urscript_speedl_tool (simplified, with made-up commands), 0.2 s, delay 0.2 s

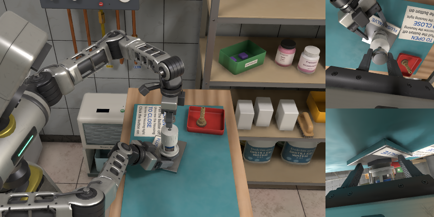R 3 980 836, 60 62 51, -65 0 76, 88. L 32 825 859, 0 100 0, 12 0 99, 35. Base. Camera 1018, 1 67 74, 100 -1 0

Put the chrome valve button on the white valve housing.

right: speedl(in_tool([0.000, 0.000, 0.000, 0.00, 0.00, 0.00]), a=5)
right: rq_move(51)
left: speedl(in_tool([-0.001, 0.000, 0.050, 0.00, 0.00, 0.00]), a=5)
left: rq_move(255)
set_base([0.000, 0.000, 0.00])
